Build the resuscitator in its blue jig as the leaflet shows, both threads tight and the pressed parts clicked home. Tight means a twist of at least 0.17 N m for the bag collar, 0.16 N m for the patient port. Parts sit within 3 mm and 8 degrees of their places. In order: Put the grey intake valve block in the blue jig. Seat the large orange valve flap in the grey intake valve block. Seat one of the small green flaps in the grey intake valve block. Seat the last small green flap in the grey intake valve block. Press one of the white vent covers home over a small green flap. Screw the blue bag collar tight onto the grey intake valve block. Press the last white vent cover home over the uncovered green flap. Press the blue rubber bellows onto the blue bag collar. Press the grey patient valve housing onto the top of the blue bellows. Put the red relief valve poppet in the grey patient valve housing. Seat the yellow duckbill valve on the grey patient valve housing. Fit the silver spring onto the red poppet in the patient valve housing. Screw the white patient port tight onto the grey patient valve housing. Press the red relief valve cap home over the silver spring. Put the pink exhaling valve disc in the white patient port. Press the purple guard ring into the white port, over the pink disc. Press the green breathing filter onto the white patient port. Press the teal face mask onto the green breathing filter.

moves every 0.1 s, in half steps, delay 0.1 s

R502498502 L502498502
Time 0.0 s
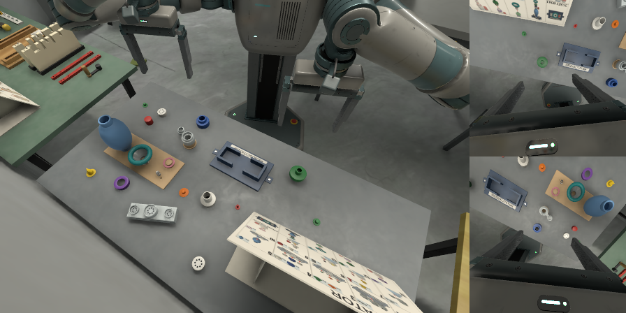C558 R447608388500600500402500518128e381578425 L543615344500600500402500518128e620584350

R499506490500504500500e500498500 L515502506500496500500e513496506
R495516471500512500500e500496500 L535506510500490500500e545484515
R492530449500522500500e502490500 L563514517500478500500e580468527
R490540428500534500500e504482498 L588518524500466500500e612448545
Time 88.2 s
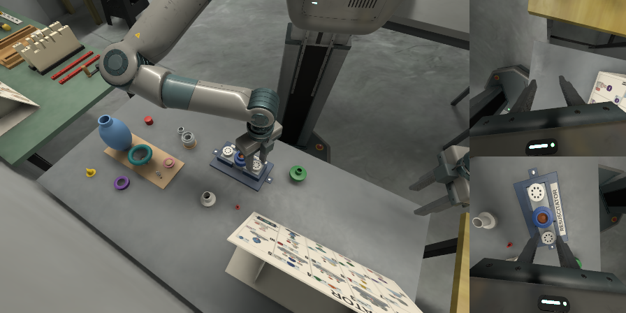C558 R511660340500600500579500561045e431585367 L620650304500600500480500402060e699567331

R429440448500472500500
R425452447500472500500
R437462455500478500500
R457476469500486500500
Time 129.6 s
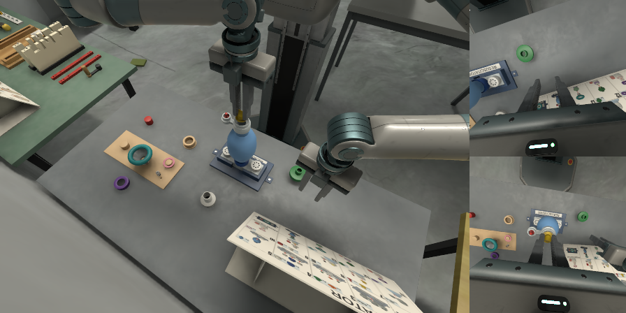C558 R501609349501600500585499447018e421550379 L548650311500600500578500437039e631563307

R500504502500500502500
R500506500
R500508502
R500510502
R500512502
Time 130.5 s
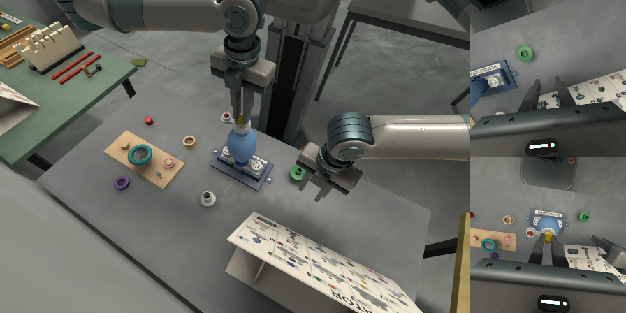C558 R501613348500600500585500447018e422552379 L548650311500600500578500437039e631563307

R500510504
R500508502
hold
hold
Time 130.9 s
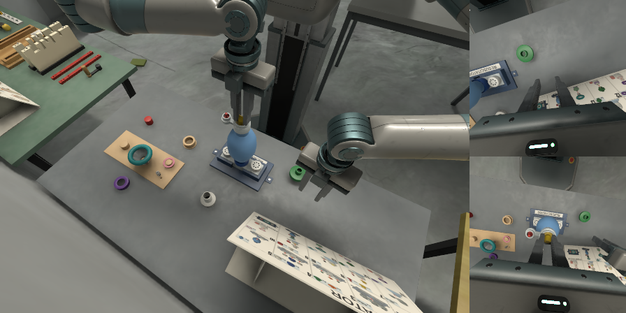C558 R501614348500600500585500447018e422553379 L548650311500600500578500437039e631563307

R500498502
hold
hold
hold
R500498504500500500514
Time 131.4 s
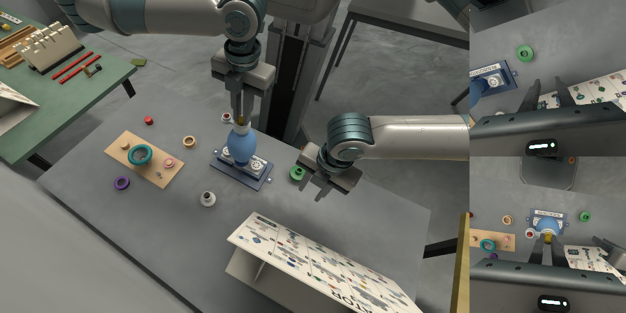C558 R501614348500600500585500447018e422553379 L548650311500600500578500437039e631563307

R500498504500500500510
hold
R500484504
R498468504
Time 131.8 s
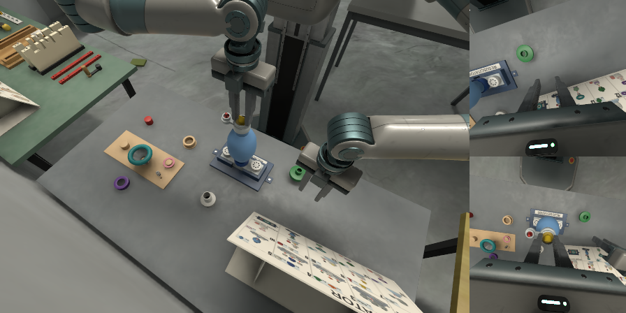C558 R501614348500600500585500447028e422553379 L548650311500600500578500437039e631563307

R486454500500498500500
R468452498500494500500
R436460493500490500500
R403474489500486500500
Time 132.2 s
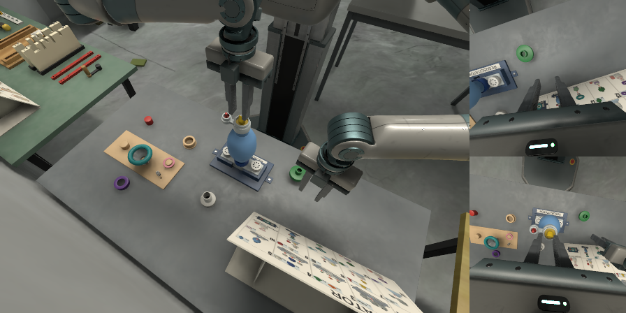C558 R498607348500600500586500449028e421549379 L548650311500600500578500437039e631563307

R377496486500482500500
R367520485500480500500
R369544485500478500500
R375562486500478500500
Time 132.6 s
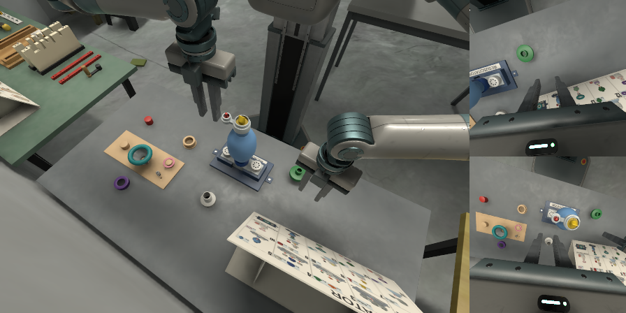C558 R478608345500600500591500458028e409547390 L548650311500600500578500437039e631563307

R383576487500478500500
R389586488500478502500
R397594489498480502500
R402600491498480502500
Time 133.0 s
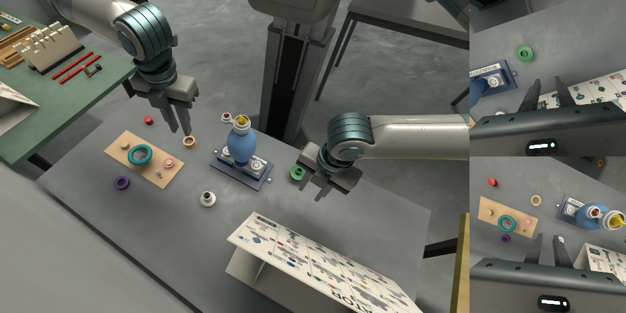C558 R458621343500600501596500471028e399553402 L548650311500600500578500437039e631563307

R408606492498480500500
R412610492498478500500
R417614491498478502500
R422618491498478502500e499544524
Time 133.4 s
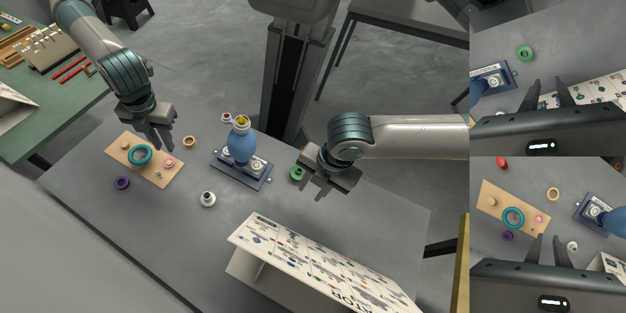C558 R443639341500600501598500482028e396561410 L548650311500600500578500437039e631563307

R430616492498480502500
R438612495498482500500
R452596497498486500500
R466574498498490502500
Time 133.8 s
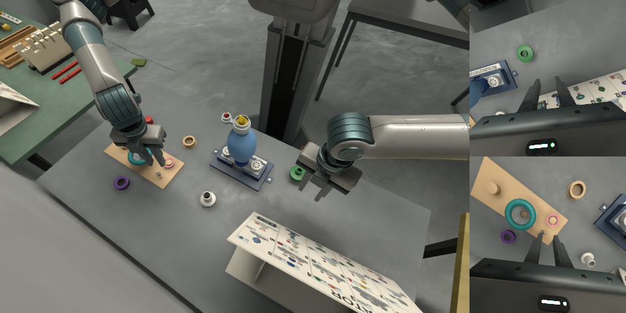C558 R431659340500600501600500494028e396569414 L548650311500600500578500437039e631563307

R482546498
hold
hold
hold
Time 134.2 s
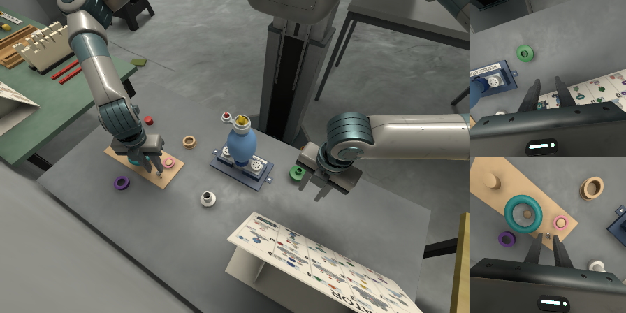C558 R427667339499600500600501497028e397574415 L548650311500600500578500437039e631563307

R500498502
hold
R500504502
R500516502
R500528502
R500530502500500498500
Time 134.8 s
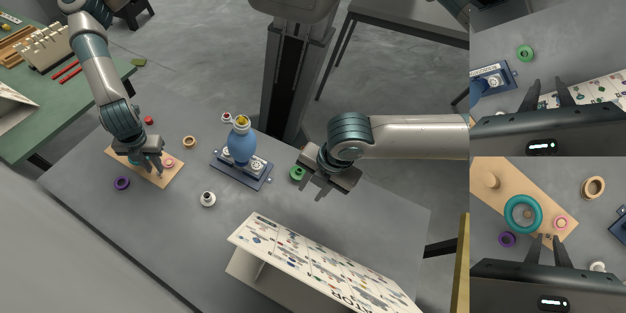C558 R427668339499600500600501497028e397574415 L548650311500600500578500437039e631563307

R500526502
R502516502
R502508502
hold
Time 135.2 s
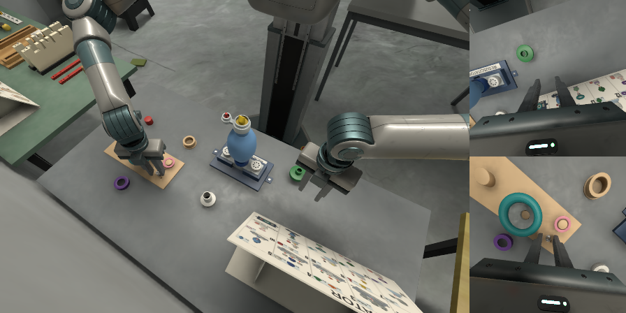C558 R427673339500600500600500497028e399577415 L548650311500600500578500437039e631563307

R500500502
R500500502500500500472
hold
hold
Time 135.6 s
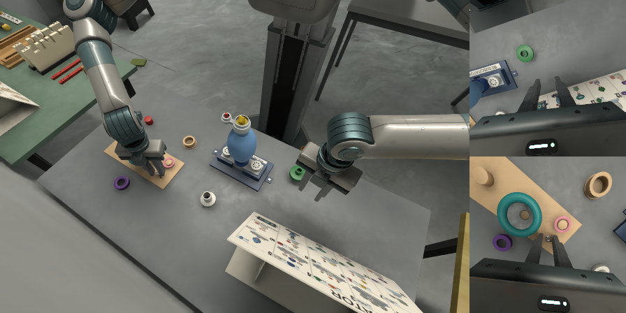C558 R427673339500600500600500497012e399577415 L548650311500600500578500437039e631563307

hold
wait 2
R500476502
R504452502
R519418506498492500500
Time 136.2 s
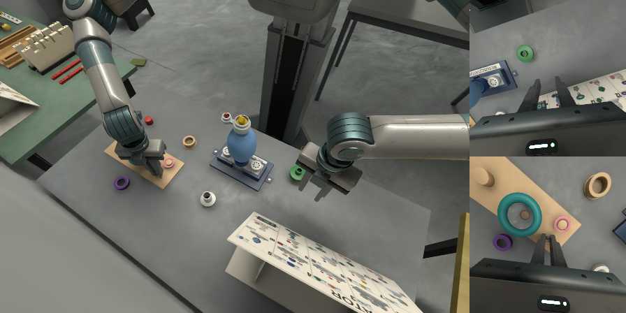C558 R427672339500600500600500497012e399577415 L548650311500600500578500437039e631563307

R539400512500482500500
R559388517500474500500
R572384522502472500500
R582386525502472500500e497442473
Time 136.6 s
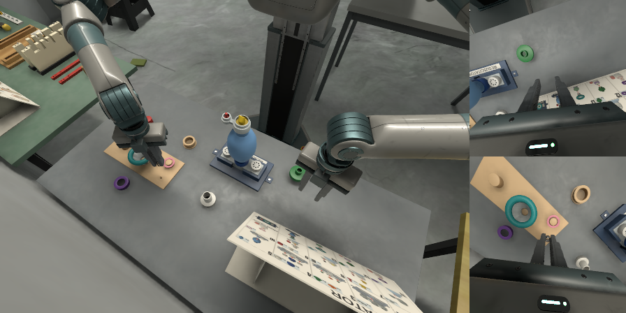C558 R436653341500600499600500510012e395568414 L548650311500600500578500437039e631563307

R588388526502472500500
R591392528502470500500
R595394529502470498500
R597396529502470498500
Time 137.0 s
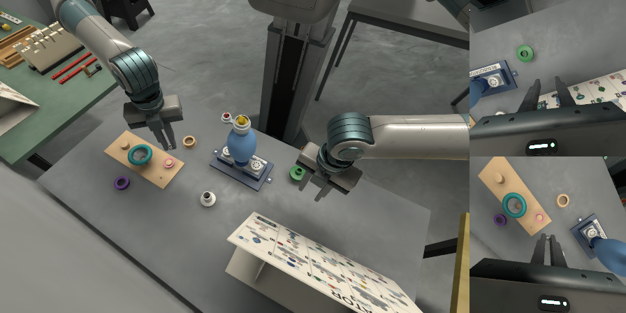C558 R449637345499600499597501524012e395560411 L548650311500600500578500437039e631563307

R599398529502470498500
R599398529502470500500
R601402531502470500500
R603406532502472500500
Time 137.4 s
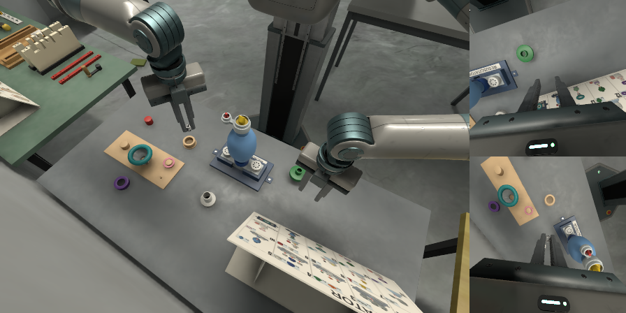C558 R466619349499600500591501541012e399552403 L548650311500600500578500437039e631563307

R603412532502472500500
R595428529502476500500
R584450525502480498500e546466449
R562482519500486498500
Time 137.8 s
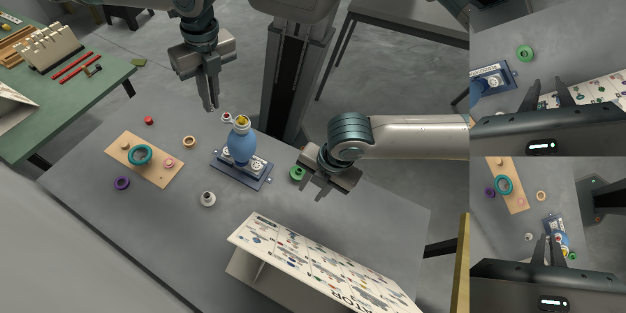C558 R483605353499600500584501555012e407544392 L548650311500600500578500437039e631563307

R541510515500492498500
R519530510
R507540507
R502530504
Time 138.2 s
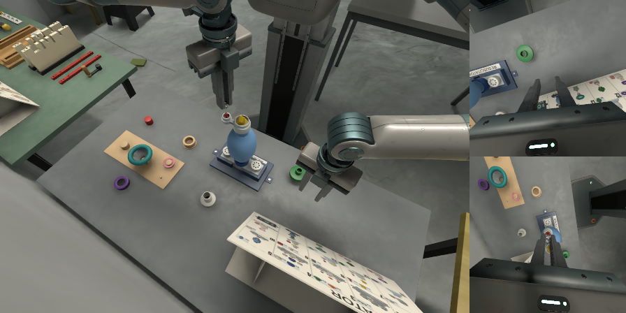C558 R490608355500600501581500558012e412544387 L548650311500600500578500437039e631563307

hold
hold
R500500502
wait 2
R500500502
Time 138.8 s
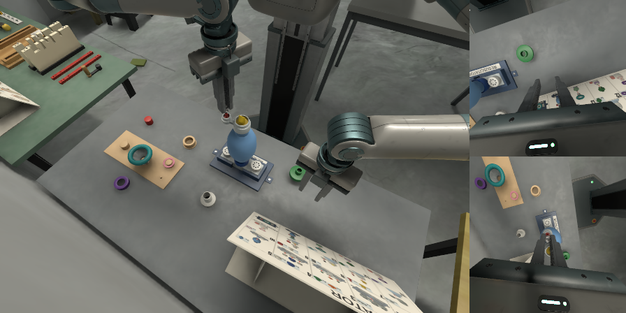C558 R490610355500600501581500559012e412546387 L548650311500600500578500437039e631563307

R500504502
R500508504
R500510504
R500512504
R500512502
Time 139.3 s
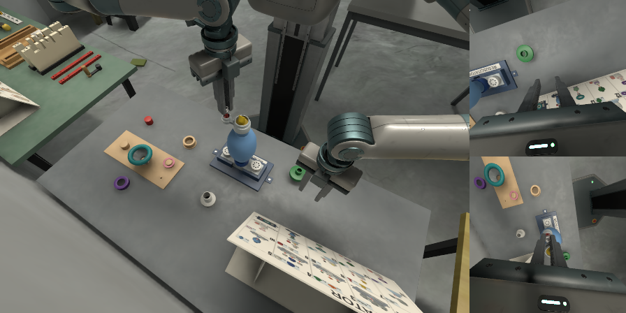C558 R490612355500600501581500559012e412546387 L548650311500600500578500437039e631563307

R500512502
R500512502
R500512502
R500512504
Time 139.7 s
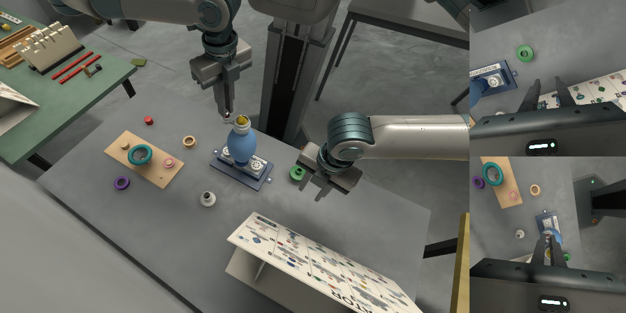C558 R490614355500600501581500558012e412548387 L548650311500600500578500437039e631563307

R498512504
R498512504
R500510502
R500506502
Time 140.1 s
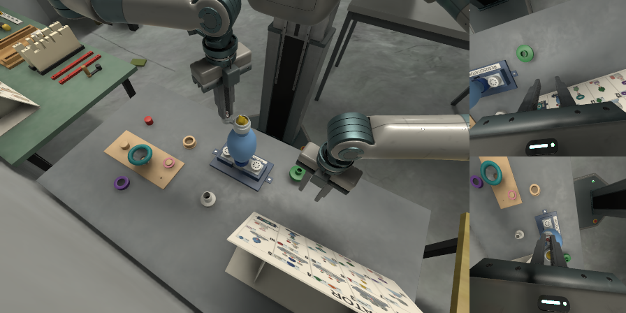C558 R490616355500600501581500559012e412550387 L548650311500600500578500437039e631563307

hold
hold
R500502504500500500514
R500502504500500500510
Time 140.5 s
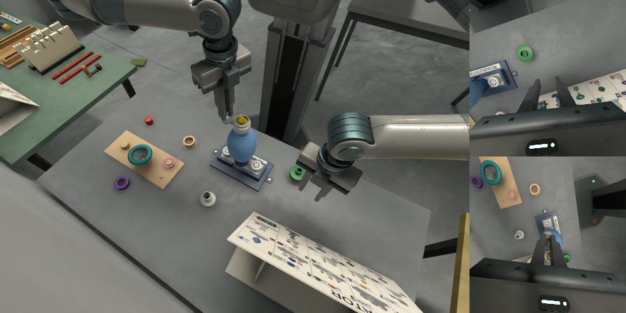C558 R490617355500600501581500558017e412550387 L548650311500600500578500437039e631563307

hold
hold
R500492502 L488498503
R500474502 L467500504
